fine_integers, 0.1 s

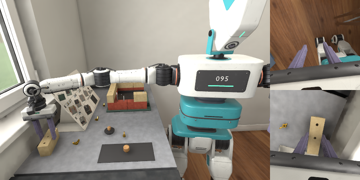R 285 -788 54, 0 0 -100, 33 -94 0, 44. L 273 184 170, 0 0 -100, 0 -100 0, 59. Base. Camera 781 -258 521, -91 -16 -37, -16 99 -3
28548,-78848,5352,-30963,-5225,48,4389,27282,18424,17049,-31372,59,75,5861,0,0,0

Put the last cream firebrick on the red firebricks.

28727,-78460,6152,-30975,-5157,48,3385,27280,18426,17049,-31384,62,59,5861,-10,0,0
